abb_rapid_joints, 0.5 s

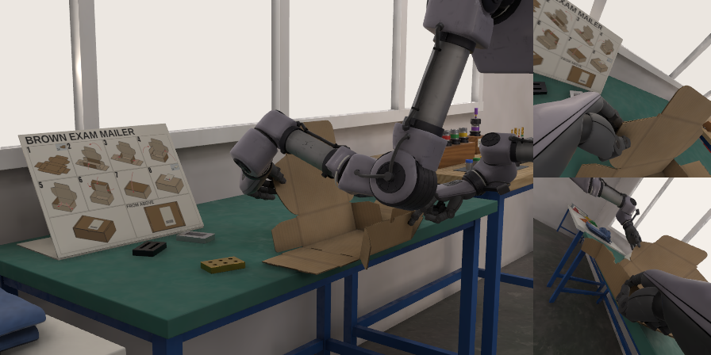R joints -36 2 125 52 -55 -64, 271 -133 830, 23 28 -93, 61 71 36, 0, tips 33 78 94, 26 110 122, 5 40 64, -11 38 58, -27 36 55. L joints 5 16 104 65 -67 30, 507 159 962, -9 -90 -42, -98 1 19, 0, tips 15 -41 123, 21 -53 125, 5 -52 125, -11 -51 121, -29 -50 109. Torso joints 529. Base. Camera -491 1353 1221, 65 -75 -16, -76 -65 0
T_ROB_R: MoveAbsJ [-35.7,2.3,125.5,52.0,-55.4,-64.4], vmax, fine, tool0;
T_ROB_R: g_MoveTo 0.0;
T_ROB_R: Set_thumb [32.7,78.1,94.2];
T_ROB_R: Set_index [26.4,110.0,121.7];
T_ROB_R: Set_middle [5.0,40.3,63.9];
T_ROB_R: Set_ring [-11.3,37.9,58.4];
T_ROB_R: Set_little [-26.8,35.9,54.5];
T_ROB_L: MoveAbsJ [5.1,15.5,103.9,65.5,-66.6,30.3], vmax, fine, tool0;
T_ROB_L: g_MoveTo 0.0;
T_ROB_L: Set_thumb [15.0,-41.1,123.4];
T_ROB_L: Set_index [21.0,-53.3,124.6];
T_ROB_L: Set_middle [5.0,-52.4,124.8];
T_ROB_L: Set_ring [-11.1,-51.3,121.3];
T_ROB_L: Set_little [-28.6,-49.6,109.5];
Set_torso [529.0];
Set_base [0.0,0.0,0.0];

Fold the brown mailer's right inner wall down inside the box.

T_ROB_R: MoveAbsJ [-34.4,2.1,125.3,51.2,-56.1,-63.4], vmax, fine, tool0;
T_ROB_R: Set_thumb [32.4,78.7,95.2];
T_ROB_R: Set_index [26.5,110.6,121.0];
T_ROB_R: Set_middle [5.0,40.3,63.5];
T_ROB_R: Set_ring [-11.1,37.9,58.3];
T_ROB_R: Set_little [-26.7,36.0,54.5];
T_ROB_L: MoveAbsJ [-2.5,17.7,108.6,70.7,-57.3,20.5], vmax, fine, tool0;
T_ROB_L: Set_thumb [20.0,-74.2,104.2];
T_ROB_L: Set_index [19.0,-33.3,114.6];
T_ROB_L: Set_middle [5.0,-41.6,118.8];
T_ROB_L: Set_ring [-11.2,-46.6,119.2];
T_ROB_L: Set_little [-28.8,-49.5,109.4];
Set_base [0.0,0.1,0.0];
